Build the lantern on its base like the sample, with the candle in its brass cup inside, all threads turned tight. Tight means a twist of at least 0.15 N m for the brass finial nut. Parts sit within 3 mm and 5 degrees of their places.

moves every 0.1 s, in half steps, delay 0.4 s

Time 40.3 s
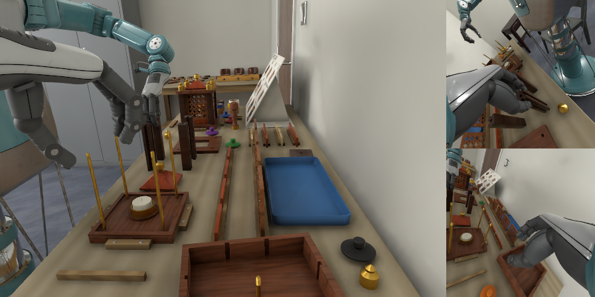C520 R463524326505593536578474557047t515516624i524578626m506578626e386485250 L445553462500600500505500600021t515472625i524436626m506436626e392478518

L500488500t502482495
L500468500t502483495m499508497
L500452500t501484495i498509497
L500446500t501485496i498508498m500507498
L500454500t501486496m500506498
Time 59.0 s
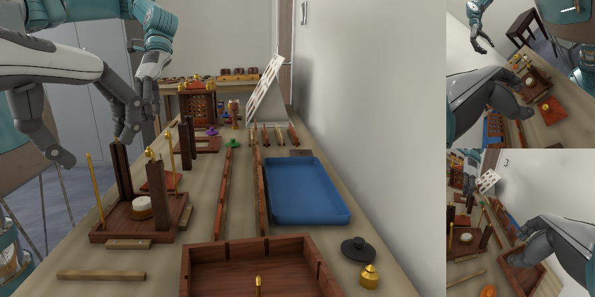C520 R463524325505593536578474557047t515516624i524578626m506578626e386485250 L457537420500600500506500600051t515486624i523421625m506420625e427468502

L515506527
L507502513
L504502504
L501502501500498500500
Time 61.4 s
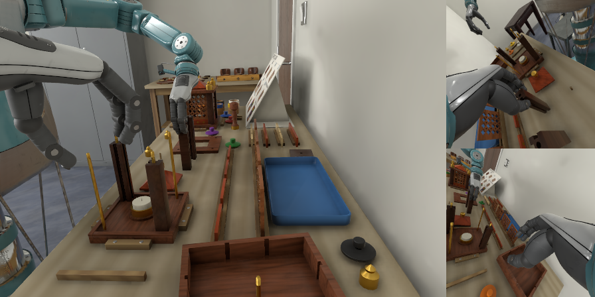C520 R463524326505593536578474557047t515516624i524578626m506578626e386485250 L468553440501600500505500600018t516468623i524435625m506436624e422476505

L500456500
L500474500
Lt502482494i498509498m500508497
L500496500
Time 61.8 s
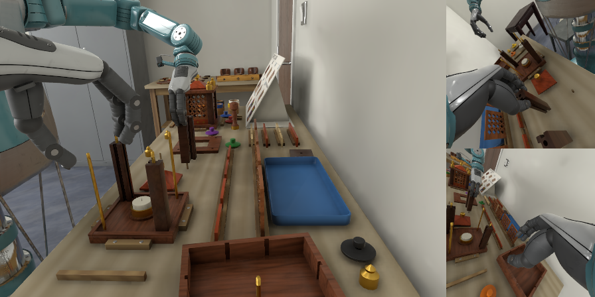C520 R463524326505593536578474557047t515516624i524578626m506578626e386484250 L468546440501600500505500600018t516469624i524436625m506436625e421475506

hold
Lt501484495i499509497
Lm500507497
L499500499t501485495i499508497
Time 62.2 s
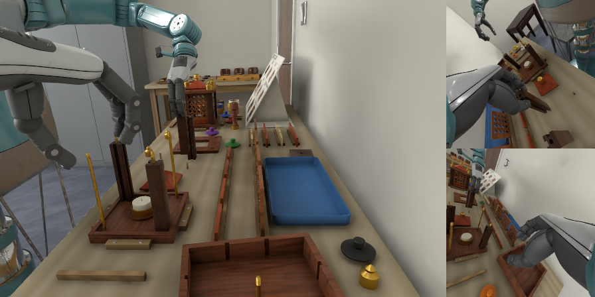C520 R463524325505593536578474557047t515516624i524578626m506578626e386484250 L468541440501600500505500600018t516469624i524436625m506436625e420473507

L495492486
L489482469
L479466445499502501500e513480490
L473454426t502483495e523472483
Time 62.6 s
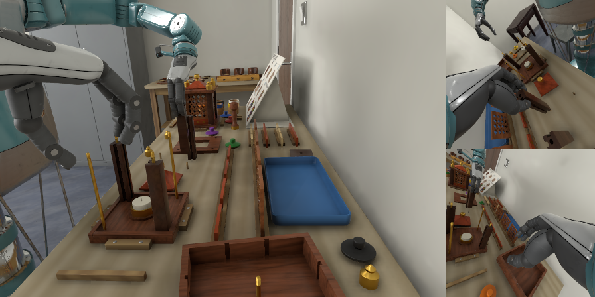C520 R463524326505593536578474557047t515516624i524578626m506578626e386484250 L468541440501600500505500600018t515469624i524436625m506436625e420473507

L467448415499502501500e527466479
L464450412499502501500
L466444410
L464446412497504500500
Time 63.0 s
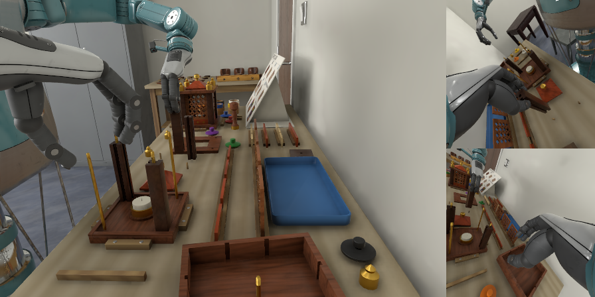C520 R463524326505593536578474557047t515516624i524578626m506578626e386484250 L465536432500600499506501600018t515469624i523436625m506436625e421471506

L464446412
L466448410e537452447
L464450409497502500500e536448440
L464452409e533448434
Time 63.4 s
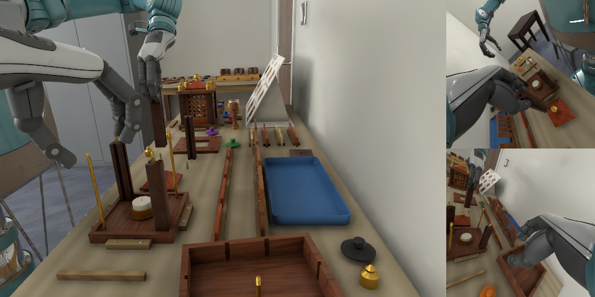C520 R463524326505593536578474557047t515516624i524578626m506578626e386485250 L458525414500600499507501600018t516469624i524436625m506436625e428464500

L463458408497502500500
L466460405497502500500
L464464406499504501500
L464466409e518456415
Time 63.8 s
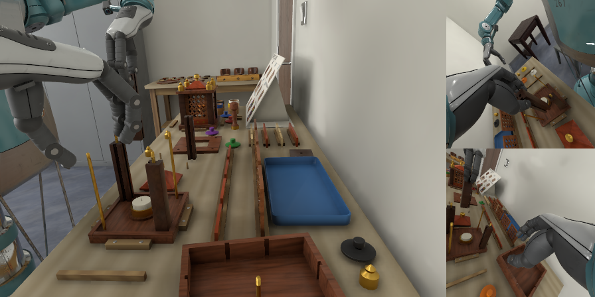C520 R463524325505593536578474557047t515516624i524578626m506578626e386485250 L450514395500600498509502600018t516469624i524436625m506436625e435455489

L470480426497502500500
L479498447
L490518473
L497528491
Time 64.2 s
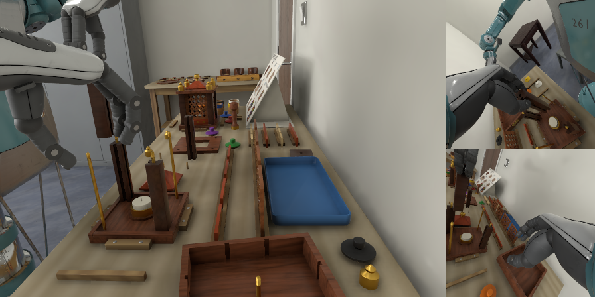C520 R463525325505593536578474557047t515516624i524578626m506578626e386485250 L443506375500600497511503599018t516469624i524436625m506436625e442446473

L500524500
L500512503
L501504501
hold
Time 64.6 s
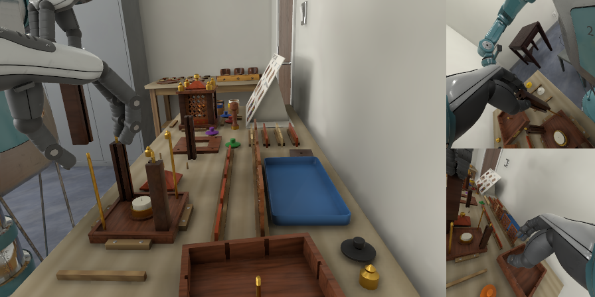C520 R463525325505593536578474557047t515516624i524578626m506578626e386485250 L439507366500600496512504599018t516469624i524436625m506436625e444441461

L500500500
hold
hold
L500500500501500499500
L501504499503500497500
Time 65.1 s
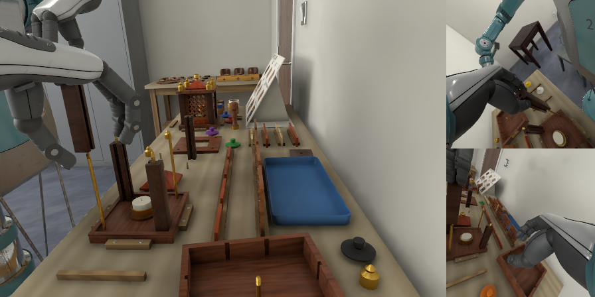C520 R463524326505593536578474557047t515516624i524578626m506578626e386485250 L439509366500600496512504599018t516469624i524436625m506436625e445442460

L500506497503500497500
L500508497
L500508500
L500510500
L500510500
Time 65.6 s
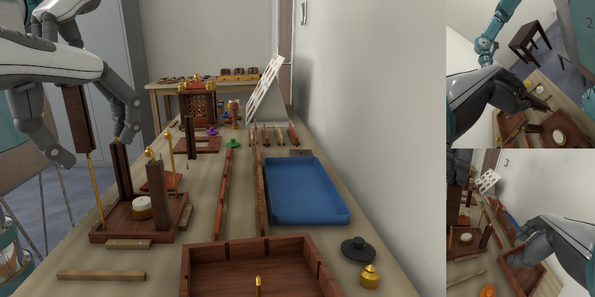C520 R463524326505593536578474557047t515516624i524578626m506578626e386485250 L439510366501600497512503599018t516469624i524436625m506436625e444442460

L500508500
L500506500
hold
hold
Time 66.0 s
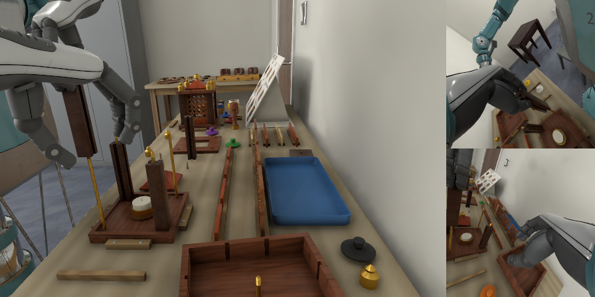C520 R463524326505593536578474557047t515516624i524578626m506578626e386485250 L439512366501600497512502599018t516469624i524436625m506436625e445442459

hold
L500520500e501500493
L500542500e504502487
L500562503e509512480
L501572501e513518476
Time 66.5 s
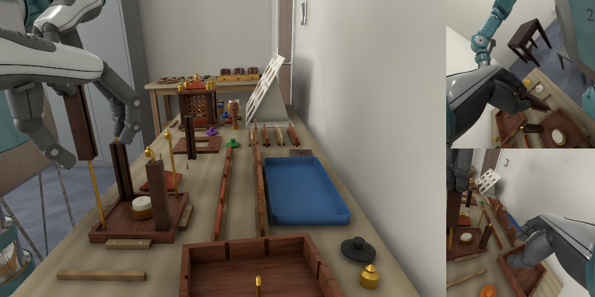C520 R463524326505593536578474557047t515516624i524578626m506578626e386485250 L439513366501600498512502599018t516469624i524436625m506436625e445442458

L500580500e515520469
L500580500e515522466
L499580501e520544480
L500576500t501483494m499508497e523564489
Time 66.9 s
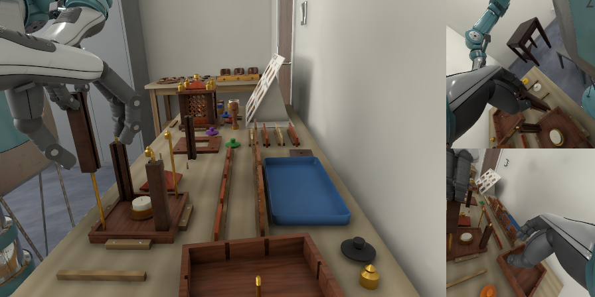C520 R463524325505593536578474557047t515516624i524578626m506578626e386485250 L439520366501600498512502599018t516469624i524436625m506436625e446443456

L501568501
L500554500
L500534500
L501516499
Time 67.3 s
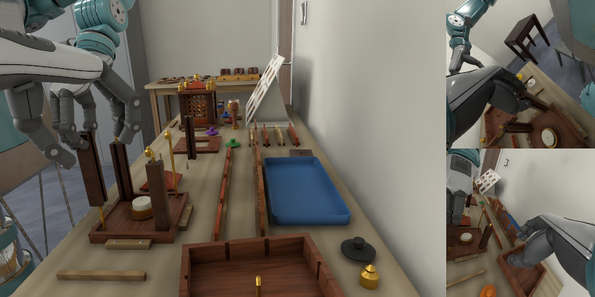C520 R463524325505593536578474557047t515516624i524578626m506578626e386485250 L439537366501600498512502599018t516469624i524436625m506436625e450449450

Li499509497
hold
Lt501482494
hold
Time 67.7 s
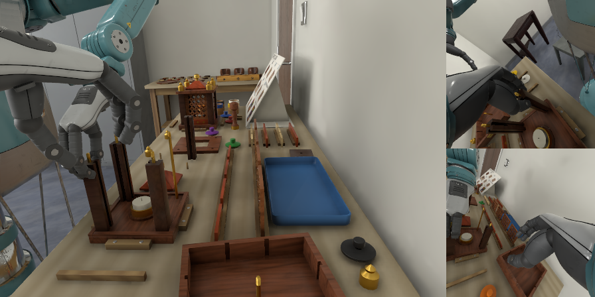C520 R463524326505593536578474557047t515516624i524578626m506578626e386485250 L439549366501600497512502599018t516469624i523436625m506436625e453461450

hold
L500500500t500491498i499505499m500504499
Lt500501500i500501500m500501500
L500498500i500499500m500499500
Lt500501500i500498500m500498500
L500498500t500501500i500497500m500497500
L500494500t500502500i500497500m500497500
L500478500t500510500i500492500m500492500
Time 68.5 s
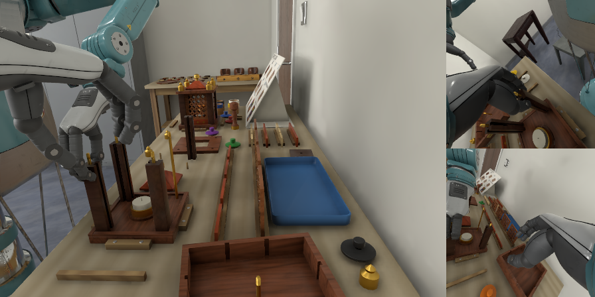C520 R463524325505593536578474557047t515516624i524578626m506578626e386485250 L439549366501600497512503599020t516471624i524435625m506436625e453461450

L501460501t500514500i500487500m500488500
L507448507500496500500i500490500m500489500
L520446517500490500500e481446524
L542458543500476500500e480460551
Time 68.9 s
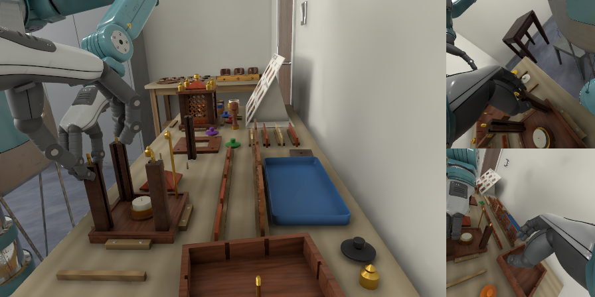C520 R463524326505593536578474557047t515516624i524578626m506578626e386485250 L439548366501600497512502599025t516472624i524432625m506432625e453461450

L564472566501462501500
L574484584501452501500
L572490591501450501500
L568494596500448500500e466524603
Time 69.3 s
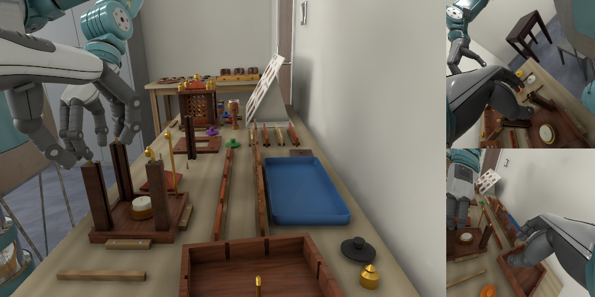C520 R463525325505593536578474557047t515516624i524578626m506578626e386485250 L442538368502600497507503600050t515485624i524421625m506421625e450451452

L562496598500448500500e461534603
L557500604501446501500e455534594
L548504607501446501500e449540589
L540510609501446501500e444550586
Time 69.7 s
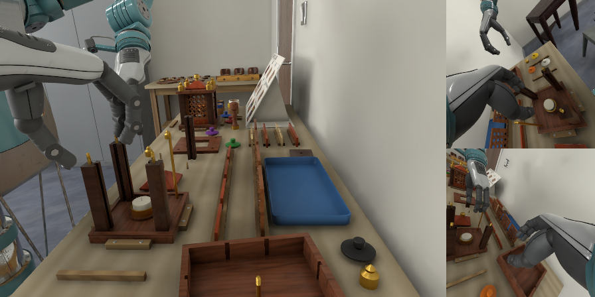C520 R463525326505593536578474557047t515516624i524578626m506578626e386485250 L457534386501600498474502596050t516486624i524421625m506420625e445450470

L531514612501446501500e440544576
L523518615501448501500e436536566
Re500502500 L514518615501448501500e429544564
L507516616501448501500
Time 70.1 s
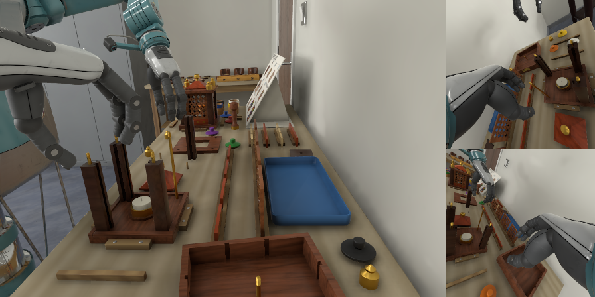C520 R463524325505593536578474557047t515516624i524578626m506578626e386485250 L468534407501600498439502579050t516486624i524421625m506420625e436457490

L500516617503448500500
L493516613503452500500
L489514606500454500500
L488512585500464500500
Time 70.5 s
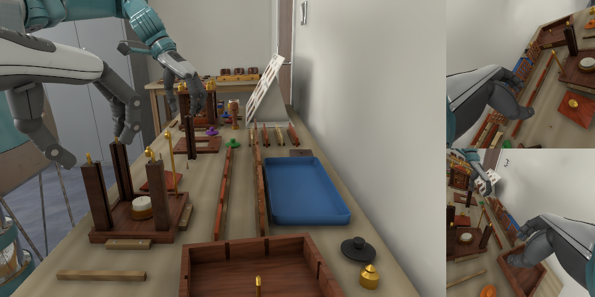C520 R463524325505593536578474557047t515516624i524578626m506578626e386485250 L473538431500600499414501550050t516486624i524421625m506420625e422467505

L488508559501476501500
L494504531501488501500
L498502513500494500500
hold
